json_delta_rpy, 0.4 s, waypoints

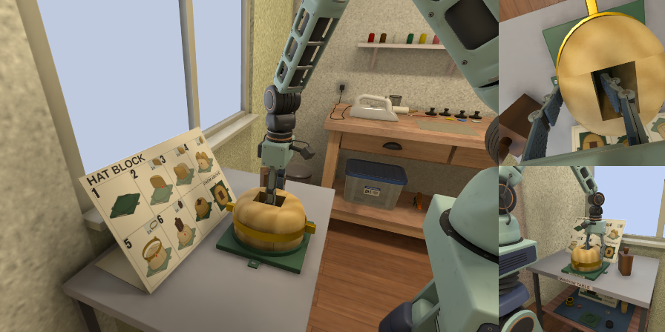R 433 -157 93, 0 0 -100, -4 100 0, 69. Base. Camera 249 442 496, 36 -83 -43, -91 -41 2

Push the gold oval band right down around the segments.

{"arm": {"position": {"x": -0.3, "y": 1.4, "z": -6.9}, "rotation": {"roll": 0.3, "pitch": 0.0, "yaw": 0.0}}, "base": {"forward": -0.1, "left": 0.0, "turn_left": 0.0}}
